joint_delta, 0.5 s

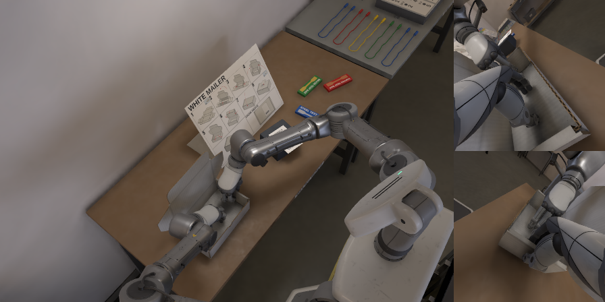R joints 45 46 -55 107 78 -63 -31, 567 -116 39, 1 -7 -100, 2 100 -7, 3, tips 17 38 133, 24 58 133, 6 58 131, -11 47 59. L joints 78 42 -105 105 81 -19 -18, 563 22 19, 10 -2 -99, 7 100 -1, 58, tips 13 -15 134, 25 -90 135, 7 -89 135, -11 -44 70. Torso joints 753. Base. Camera 96 428 1376, 37 -43 -82, -81 -58 -7

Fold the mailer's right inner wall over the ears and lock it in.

R494490492480499506488497t502518495i499497499m500498500r500500502 L495494495489507500492502t499502500i500501500m500501500r500500500 T498
